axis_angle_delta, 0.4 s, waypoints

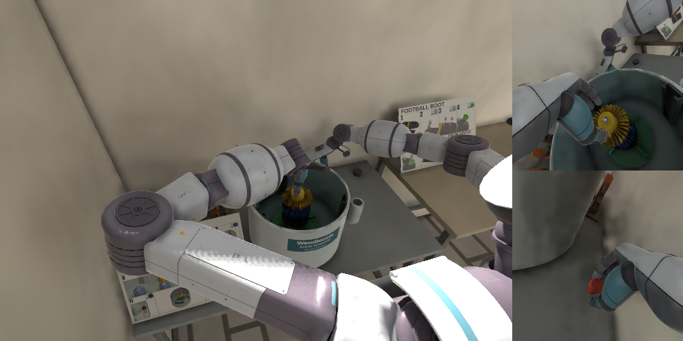R 906 -46 71, 1 -1 -100, 35 94 -1, 33, tips 21 30 153, 34 83 155, 9 85 154. L 654 154 293, 1 -2 -100, -91 41 -2, 58, tips 22 -19 153, 33 -97 155, 9 -97 154. Base. Camera -14 474 1021, 72 -18 -67, -27 -96 -3

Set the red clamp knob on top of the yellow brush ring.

right position: -1.2 0.8 10.2; rotation: 0.01 0.03 1.00 8.8; gripper: 1.8; thumb: 0.2 1.7 -0.4; index: -0.1 -0.8 -0.2; middle: 0.0 -0.7 -0.2
left position: 2.3 6.3 3.3; rotation: 0.02 0.03 -1.00 15.0; gripper: 5.8; thumb: 0.0 0.0 0.0; index: 0.0 0.0 0.0; middle: 0.0 0.0 0.0
base: 0.0 0.0 0.0
